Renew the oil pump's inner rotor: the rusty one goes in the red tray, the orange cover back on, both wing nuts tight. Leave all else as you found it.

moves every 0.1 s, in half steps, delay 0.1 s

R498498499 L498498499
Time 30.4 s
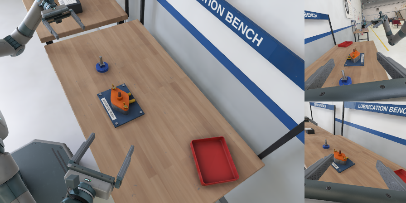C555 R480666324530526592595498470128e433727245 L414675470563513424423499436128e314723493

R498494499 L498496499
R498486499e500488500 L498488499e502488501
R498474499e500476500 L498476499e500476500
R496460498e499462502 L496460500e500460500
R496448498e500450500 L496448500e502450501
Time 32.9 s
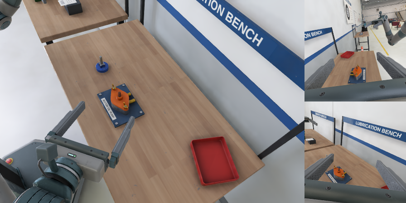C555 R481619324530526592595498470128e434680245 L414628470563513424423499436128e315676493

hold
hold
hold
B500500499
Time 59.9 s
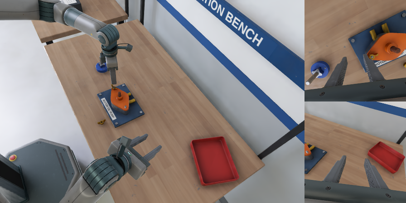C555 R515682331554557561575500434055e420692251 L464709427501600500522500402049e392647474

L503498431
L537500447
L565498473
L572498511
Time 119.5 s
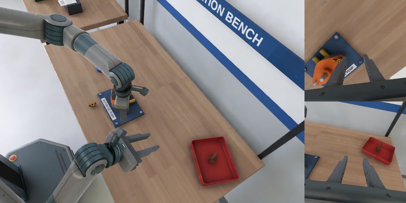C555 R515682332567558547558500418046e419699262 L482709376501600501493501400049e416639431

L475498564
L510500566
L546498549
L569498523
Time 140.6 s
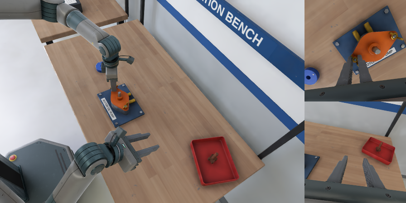C555 R515682332567558547558500418046e419699262 L469712415500600500504500400016e401639466

L497498501498650499500
L497498501500652500500
L497498501499652502500
L497498501499652502500
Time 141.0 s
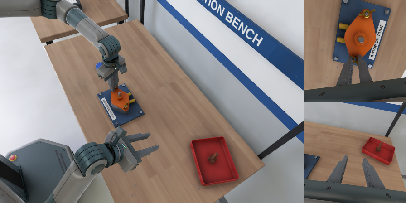C555 R515682332567558547558500418046e419699262 L469712415500600501431500428016e402636466

L497498501499652502500
L496498500499648502500
L496498500499630502500
L496498500499608502500
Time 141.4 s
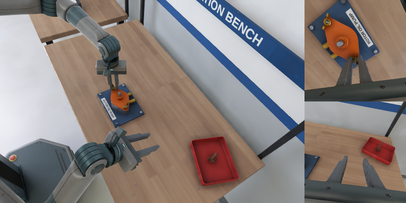C555 R515682332567558547558500418046e419699262 L469712415500600500401500512016e403632467

L496498500499590502500
L496496500499582502500
L496496500499580502500
L496496500500578500500
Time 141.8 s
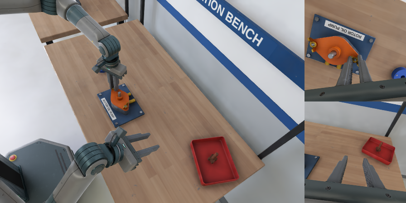C555 R515682332567558547558500418046e419699261 L469712415500600500416500554016e403631467

L496496500500566500500
L496496500500552500500
L497498501500492500500
L497498501500478500500
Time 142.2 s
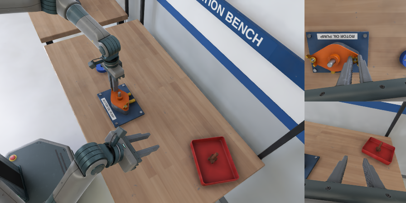C555 R515682332567558547558500418046e419699261 L469712415500600500439500580016e403630467

hold
hold
L497498501
L497498501500494500526
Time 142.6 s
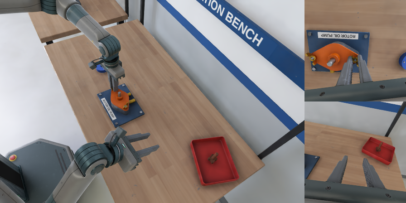C555 R515682332567558547558500418046e419699261 L469712415500600500434500575016e403630467

hold
hold
hold
L497496501
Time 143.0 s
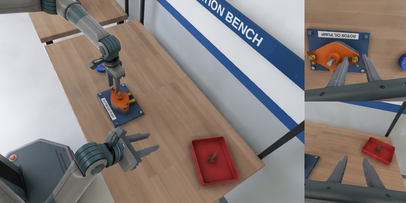C555 R515682332567558547558500418046e419699261 L469712415500600500432500573042e403630467

L497490501
L497480501499500497500
L496464500499500493500
L495450502497500488500
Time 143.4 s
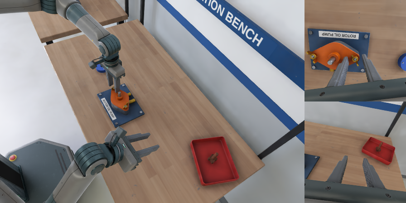C555 R515682332567558547558500418046e419699261 L469711415500600500432500573042e403630467

L494438504493500477500
L492434507490500469500
L487436509487500461500
L482440511485500456500
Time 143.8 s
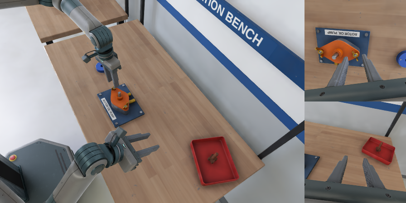C555 R515682332567558547558500418046e419699261 L469702415513599496432512573042e399626474

L471448515484500453500
L465454519485500451500
L460460521485500451500
L457464522485500451500
